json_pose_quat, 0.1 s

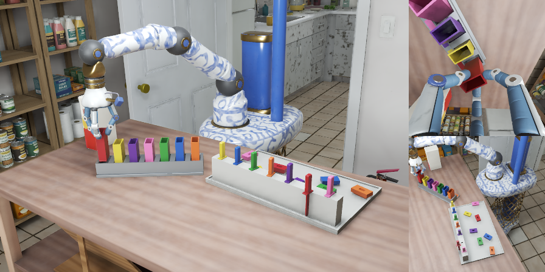R 654 -100 1110, 3 -1 -100, 91 -41 3, 26, tips 0 -22 146, 18 10 146, -17 10 146. Base. Camera 1478 923 1611, -74 -55 -38, -59 81 -4
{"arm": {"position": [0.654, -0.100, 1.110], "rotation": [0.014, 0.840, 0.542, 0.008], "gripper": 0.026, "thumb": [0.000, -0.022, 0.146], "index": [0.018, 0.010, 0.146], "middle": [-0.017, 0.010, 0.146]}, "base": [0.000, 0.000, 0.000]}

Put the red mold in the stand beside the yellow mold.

{"arm": {"position": [0.652, -0.100, 1.094], "gripper": 0.011, "thumb": [0.000, -0.013, 0.142], "index": [0.008, 0.004, 0.141], "middle": [-0.006, 0.001, 0.140]}}
